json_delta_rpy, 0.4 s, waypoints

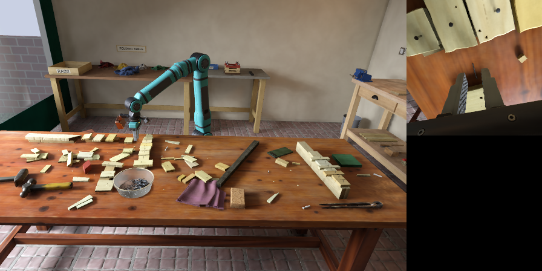R 417 -426 800, -1 0 -100, 100 -4 -1, 22. Base. Camera 1886 -17 1543, -90 1 -44, 0 100 4

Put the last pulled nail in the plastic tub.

{"arm": {"position": {"x": 0.0, "y": 0.4, "z": -18.9}}, "base": {"forward": 0.1, "left": 0.0, "turn_left": 0.0}}
